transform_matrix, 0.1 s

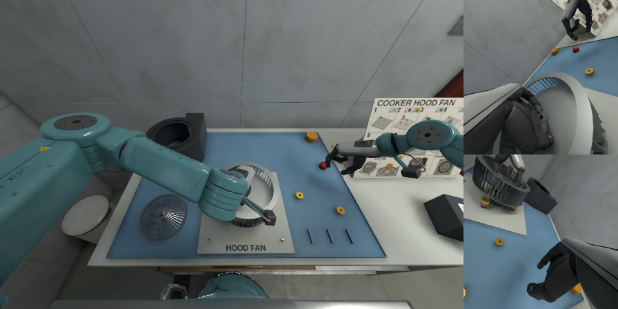R 471 -358 903, 0 0 -100, 63 78 0, 19, tips 15 23 124, 16 71 125, 6 43 74. L 380 -38 906, 3 -4 -100, -96 29 -4, 9, tips 18 -29 107, 20 -61 109, 7 -45 63. Base. Head 0 49. Camera 158 0 1331, 66 0 -75, 0 -100 0
right matrix: -0.777 0.629 -0.004 0.471 0.629 0.777 0.001 -0.358 0.003 -0.002 -1.000 0.903; gripper: 0.019; thumb: 0.015 0.023 0.124; index: 0.016 0.071 0.125; middle: 0.006 0.043 0.074
left matrix: -0.292 -0.956 0.027 0.380 -0.956 0.291 -0.041 -0.038 0.031 -0.038 -0.999 0.906; gripper: 0.009; thumb: 0.018 -0.029 0.107; index: 0.020 -0.061 0.109; middle: 0.007 -0.045 0.063
base: 0.000 0.000 0.000
head: 0.000 0.851

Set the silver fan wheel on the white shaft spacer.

right thumb: 0.014 0.022 0.124; index: 0.016 0.072 0.125
left matrix: -0.293 -0.956 0.027 0.379 -0.956 0.291 -0.042 -0.038 0.032 -0.038 -0.999 0.901; gripper: 0.000; thumb: 0.018 -0.036 0.103; index: 0.021 -0.049 0.101
head: -0.003 0.852
